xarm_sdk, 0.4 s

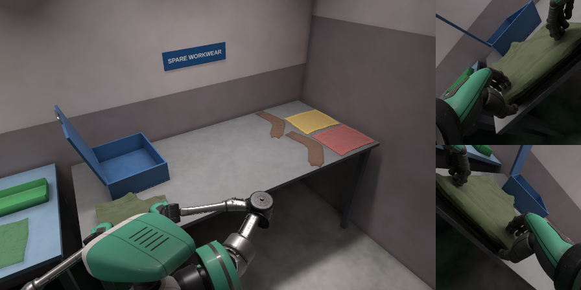R 524 -121 59, 24 2 -97, 95 20 24, 50, tips 15 14 125, 21 79 126, 4 78 126, -13 79 121, -27 81 110. L 525 78 58, 25 -1 -97, -95 20 -25, 49, tips 15 -14 124, 21 -79 125, 4 -79 125, -12 -78 122, -28 -81 109. Base. Camera -368 0 1003, 75 -36 -55, -46 -89 -4
right.set_servo_cartesian([523.7, -121.0, 58.8, 166.2, 1.5, 101.5])
right.set_gripper_position(441)
right.move_thumb(14.8, 13.9, 124.7)
right.move_index(21.2, 79.0, 125.6)
right.move_middle(4.2, 78.5, 125.7)
right.move_ring(-12.8, 78.6, 121.4)
right.move_little(-27.4, 81.0, 109.5)
left.set_servo_cartesian([524.9, 77.6, 57.8, -165.6, 2.2, -101.3])
left.set_gripper_position(438)
left.move_thumb(14.7, -14.3, 124.2)
left.move_index(21.0, -78.9, 125.2)
left.move_middle(4.2, -78.7, 125.0)
left.move_ring(-12.5, -78.0, 122.0)
left.move_little(-28.0, -80.9, 109.4)
base.move(0.0, 0.0, 0.0)

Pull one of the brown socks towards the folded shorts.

right.set_servo_cartesian([504.6, -121.4, 72.9, 169.0, 1.6, 101.6])
right.set_gripper_position(424)
right.move_thumb(14.8, 15.1, 124.7)
right.move_index(21.3, 78.8, 125.6)
right.move_middle(4.3, 78.3, 125.7)
right.move_ring(-13.0, 79.3, 121.2)
right.move_little(-27.4, 81.4, 109.5)
left.set_servo_cartesian([506.7, 76.8, 73.4, -168.4, 2.3, -101.4])
left.set_gripper_position(431)
left.move_thumb(14.8, -14.5, 124.2)
left.move_index(21.0, -78.7, 125.2)
left.move_middle(4.2, -79.0, 125.1)
left.move_ring(-12.6, -78.6, 122.0)
left.move_little(-28.0, -81.3, 109.3)
base.move(0.0, -0.1, 0.0)
